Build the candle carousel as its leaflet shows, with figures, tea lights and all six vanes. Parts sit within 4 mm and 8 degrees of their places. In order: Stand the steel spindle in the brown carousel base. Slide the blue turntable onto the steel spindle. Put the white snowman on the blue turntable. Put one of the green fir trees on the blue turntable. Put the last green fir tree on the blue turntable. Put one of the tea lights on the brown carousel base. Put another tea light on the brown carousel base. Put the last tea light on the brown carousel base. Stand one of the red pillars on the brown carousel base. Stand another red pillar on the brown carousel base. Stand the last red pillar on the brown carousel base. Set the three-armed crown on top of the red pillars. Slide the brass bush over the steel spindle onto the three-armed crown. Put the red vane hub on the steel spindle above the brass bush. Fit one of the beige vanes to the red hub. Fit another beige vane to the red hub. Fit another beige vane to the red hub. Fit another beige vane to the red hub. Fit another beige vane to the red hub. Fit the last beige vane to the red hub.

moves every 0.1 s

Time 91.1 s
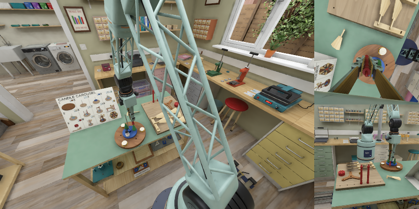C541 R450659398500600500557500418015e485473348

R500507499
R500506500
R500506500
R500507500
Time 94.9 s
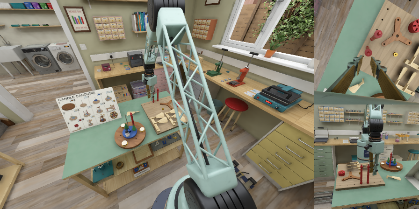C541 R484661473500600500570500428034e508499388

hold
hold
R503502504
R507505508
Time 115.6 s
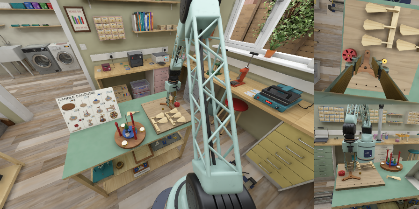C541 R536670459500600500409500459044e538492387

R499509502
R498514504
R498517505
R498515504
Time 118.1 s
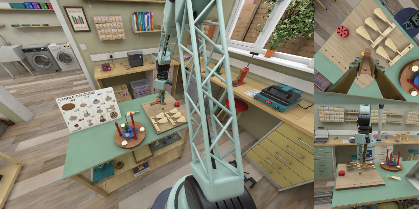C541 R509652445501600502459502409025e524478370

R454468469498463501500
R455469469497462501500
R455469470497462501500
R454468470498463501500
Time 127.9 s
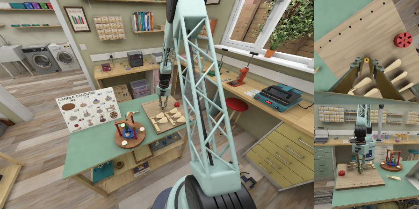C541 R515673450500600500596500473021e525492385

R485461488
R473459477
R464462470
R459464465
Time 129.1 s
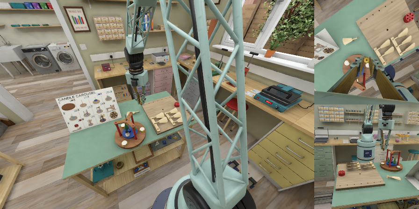C541 R467625411501600502596499473021e507460336

R459467463
R460474458
R463483453
R470494452
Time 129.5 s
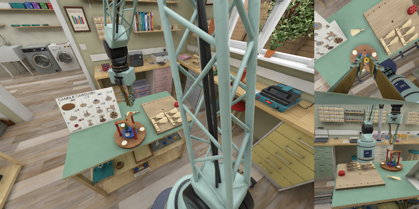C541 R451615393501600502596499473021e504454321

R478503456
R487508467
R492507479
R497504491
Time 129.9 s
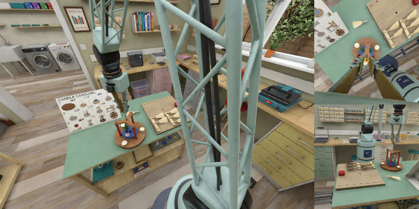C541 R446617380500600501596500473021e502452314

hold
hold
hold
hold
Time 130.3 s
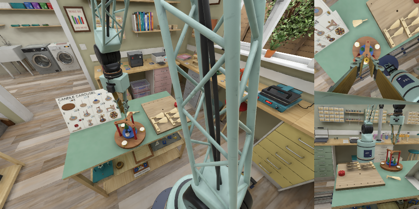C541 R446618380500600500596500473021e502453315

R499503499
R499505499
R500506500
R500506500
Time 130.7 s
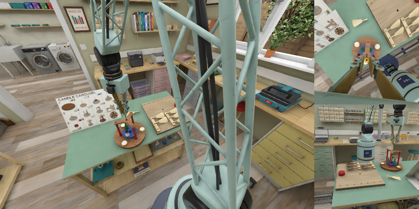C541 R446620380500600500596500473021e501453315

R500507500
R500506500
R500504500
hold
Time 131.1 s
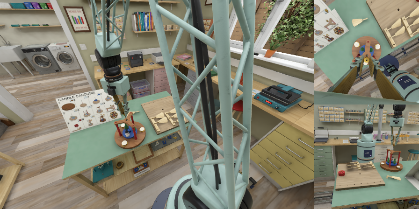C541 R445622380500600500596500473021e500454317

hold
hold
R500506500
R500513500
R500520500
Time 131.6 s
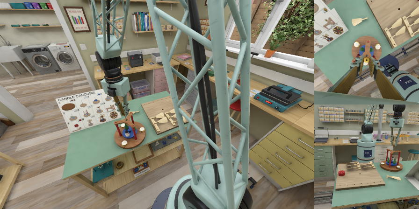C541 R446625380500600500596500473021e498455318

R500522500
R500521500
R500517500
R501511500
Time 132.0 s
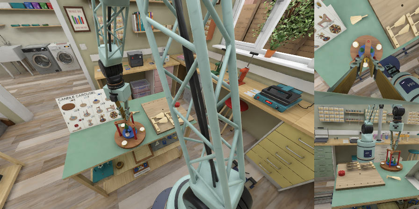C541 R446633380500600500596500473021e494458323

R500507500
R500504500
R500504500
R500505500
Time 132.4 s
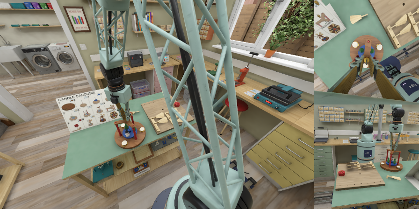C541 R446636380500600500596500473021e493459324

R500506500
R500504500
hold
hold
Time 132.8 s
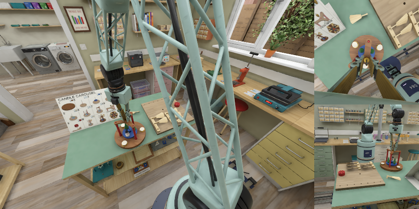C541 R446638380500600500596500473021e492459325

R500501500500500500517
hold
hold
hold
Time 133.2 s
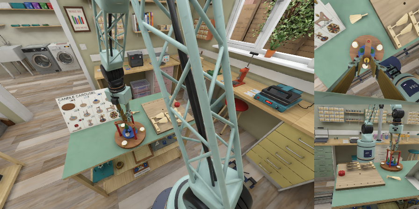C541 R446638380500600500596500473038e492459325

hold
hold
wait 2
R501493505
R504486511
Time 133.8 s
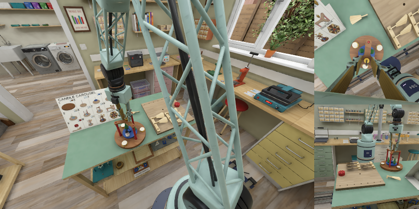C541 R446636381500600500596500473038e493459325

R511481521
R519481530
R532493536
R542506538
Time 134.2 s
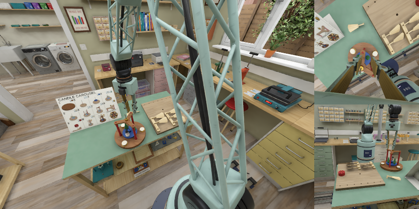C541 R456631394499600499596500473038e500458328

R547516538
R549517537
R549518536
R549519537502500498538
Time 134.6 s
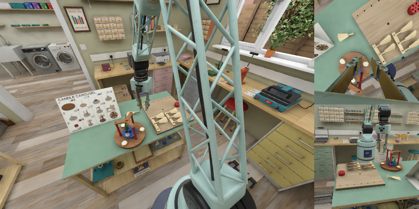C541 R477638409498600498596501473038e508462340

R549519537
R550519537
R550519537
R549518537
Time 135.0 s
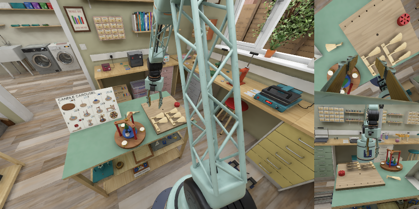C541 R498645425498600499596501473076e517468354

R549518537
R549519537
R549519536
R549519537
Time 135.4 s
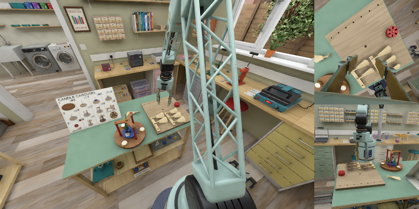C541 R516652439499600498596501473076e528475367

R549519537
R549519537
R549519537
R548519536
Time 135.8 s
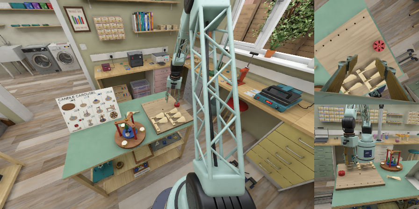C541 R540661456499600498596501473076e539485379

R543517532
R537515528
R527511521
R516507513
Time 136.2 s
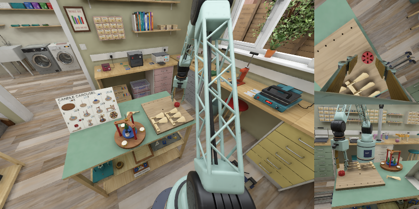C541 R553666467499600499596501473076e549494388

R507503505
hold
R500501500
hold
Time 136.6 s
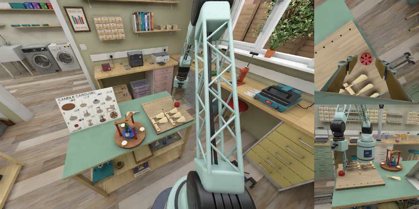C541 R555667467500600500596500473076e550495389

hold
R499505499
R499510498
R499516497
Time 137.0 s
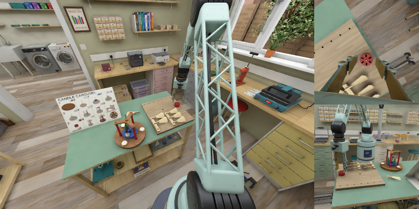C541 R554670467500600500596500473076e549495389

R499518496
R498516497
R499512498
R500506498
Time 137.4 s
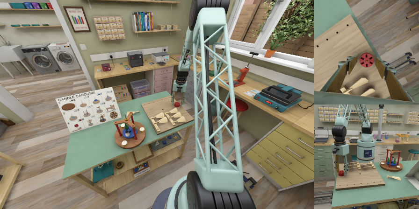C541 R554676466500600500596500473076e549499392

hold
R500500500
R500500500500500500472
hold
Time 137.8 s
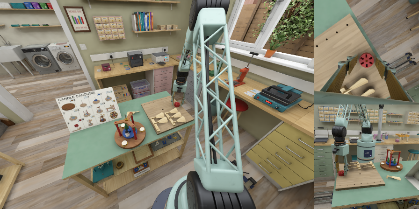C541 R554676465500600500596500473076e549499392

R500500500
hold
hold
hold
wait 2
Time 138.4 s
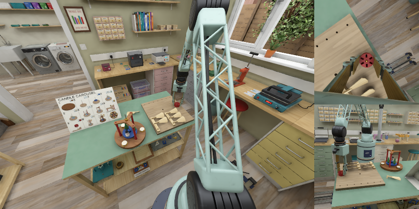C541 R554676466500600500596500473056e549499392

R499492500500500500490
R498483499
R489473493500499500500
R478470486500498500500
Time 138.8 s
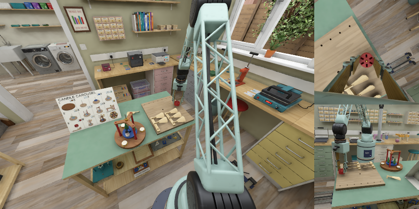C541 R552670464500600501596500474056e548494388

R465469478499496500500
R456472472499495500500
R451475470498495500500
R451475469498496501500
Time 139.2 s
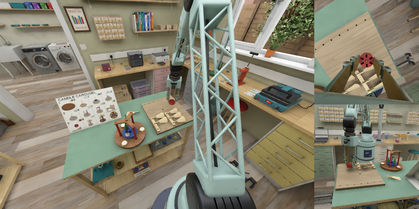C541 R535657454501600502598499480056e537482377

R451475469498496501500
R451475469498495501500
R451474469498495501500
R451474470498495501500
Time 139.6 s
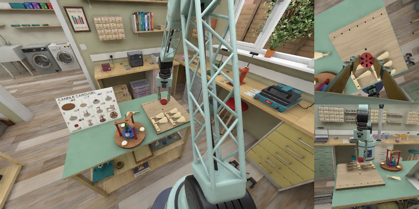C541 R514647441502600502599499486056e525472363

R452475469498495502500
R451474469498495502500
R451474469498496502500
R450474469498496501500
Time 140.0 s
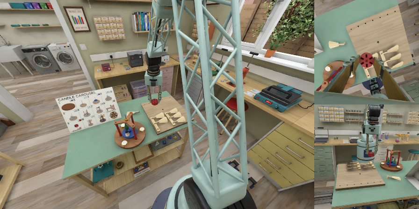C541 R493635428501600502600499493056e516465349

R451475470498495501500
R450475470498495501500
R451475469498495502500
R451475469498495502500
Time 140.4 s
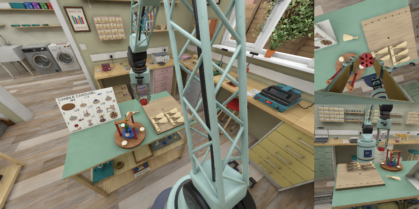C541 R472625415502600502600498500056e508459335

R451475469498495502500
R451476467497495501500
R456483460498496501500
R464491454498496502500
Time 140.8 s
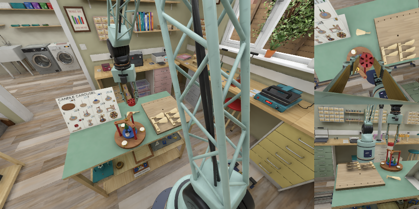C541 R452615400502600502600498507056e503456323

R477500452498497502500
R488506456498497502500
R496509468
R501507480
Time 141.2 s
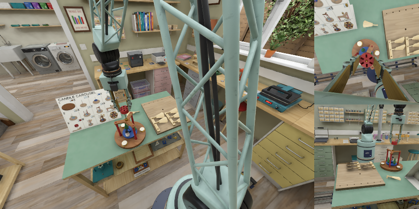C541 R445617382501600503599499511056e502452314

R501504492
hold
hold
hold
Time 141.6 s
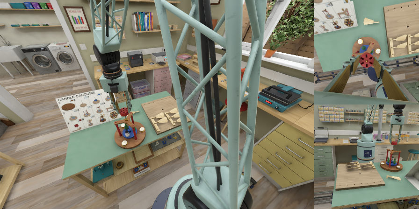C541 R446618380500600500599500511056e502452314

hold
R500502500
R500504500
R500506500
